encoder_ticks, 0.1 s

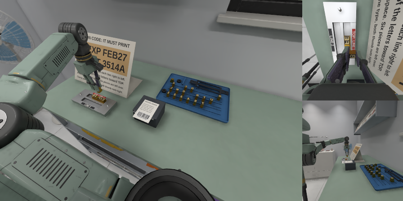R joints -93 104 82 79 78 100 108, 581 457 923, 0 -1 -100, 100 -10 1, 17. Torso joints 588. Base. Head 21 46. Camera 231 29 1318, 64 24 -73, 35 -94 0
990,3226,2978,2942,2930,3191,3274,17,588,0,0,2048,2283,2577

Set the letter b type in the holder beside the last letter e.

996,3212,2999,2869,2960,3182,3350,12,589,0,0,2048,2282,2577
